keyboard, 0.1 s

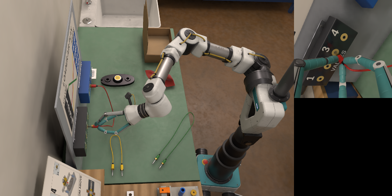R -126 1059 608, -85 53 -6, 53 85 3, 9, tips 0 -18 200, 8 3 199, -7 3 199. Camera 1314, 6 81 59, 100 -7 0

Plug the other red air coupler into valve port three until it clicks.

> a5 r1 z9
